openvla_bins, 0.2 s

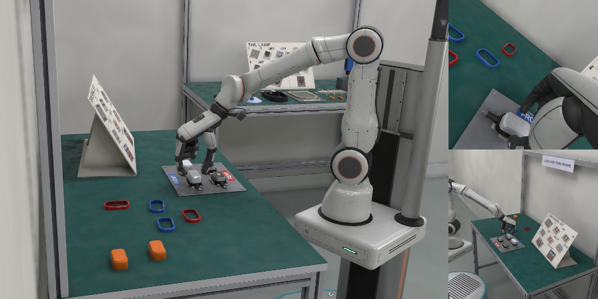R -98 65 1737, -5 94 33, -96 4 -27, 29, tips 21 31 176, 22 101 178, 9 62 102, -14 57 87, -31 56 79. Base. Camera 1459, 4 -95 -31

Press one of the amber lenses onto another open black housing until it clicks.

123 121 107 128 128 128 54 128 128 128 128 128 128 128 128 129 128 128 130 128 128 129 128 128 128
